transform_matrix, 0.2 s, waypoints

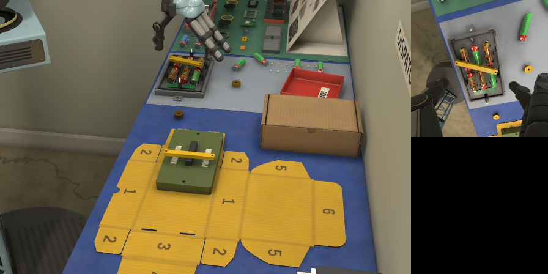R 559 3 919, 0 0 -100, 66 -76 0, 133, tips 0 -79 175, 30 122 160, 0 77 178, -30 123 158. Base. Camera 18 -1348 1610, 34 75 -57, 91 -41 0
matrix: 0.755 0.655 0.003 0.559 0.655 -0.755 -0.002 0.003 0.001 0.003 -1.000 0.919; gripper: 0.133; thumb: 0.000 -0.079 0.175; index: 0.030 0.122 0.160; middle: 0.000 0.077 0.178; ring: -0.030 0.123 0.158
base: 0.000 0.000 0.000

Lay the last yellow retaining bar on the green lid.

matrix: 0.824 0.567 0.004 0.569 0.567 -0.824 0.001 0.027 0.004 0.002 -1.000 0.918; gripper: 0.132; thumb: 0.000 -0.078 0.175; index: 0.030 0.126 0.156; ring: -0.030 0.126 0.156
